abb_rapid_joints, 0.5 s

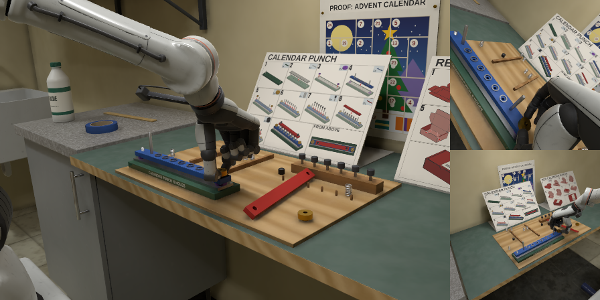R joints 23 -8 124 29 49 -84, 530 -70 909, 4 1 -100, 92 38 4, 10, tips 24 44 155, 25 89 157, 9 62 105, -14 57 94, -30 56 85. Torso joints 363. Base. Camera -57 -750 1229, 63 72 -28, 74 -67 -5
MoveAbsJ [22.7,-8.3,124.1,28.8,49.2,-84.3], vmax, fine, tool0;
g_MoveTo 10.4;
Set_thumb [24.5,43.6,154.6];
Set_index [24.9,88.6,157.0];
Set_middle [8.9,62.0,105.1];
Set_ring [-14.0,56.8,94.1];
Set_little [-30.1,55.6,84.8];
Set_torso [362.7];
Set_base [0.0,0.0,0.0];

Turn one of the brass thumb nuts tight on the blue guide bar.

MoveAbsJ [22.7,-8.2,124.1,28.8,49.2,-84.2], vmax, fine, tool0;
g_MoveTo 0.0;
Set_thumb [26.6,62.6,145.9];
Set_index [28.9,68.1,146.2];
Set_middle [8.9,62.0,99.3];
Set_ring [-14.0,56.9,90.1];
Set_little [-29.6,55.6,80.7];
Set_base [0.1,0.0,0.0];
